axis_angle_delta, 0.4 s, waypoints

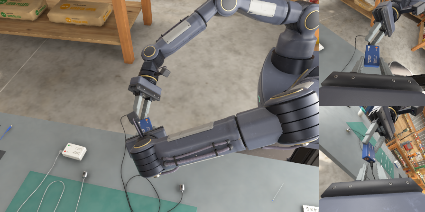R 579 313 108, -1 92 -38, 55 32 77, 26. L 535 379 114, 29 -72 -63, -86 -49 16, 44. Camera 342 827 783, 20 -63 -75, -97 -24 -6

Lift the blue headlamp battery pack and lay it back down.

right position: 0.2 -1.8 0.5; rotation: -0.19 0.11 -0.98 0.5; gripper: 3.0
left position: 0.0 0.0 0.0; gripper: 3.5
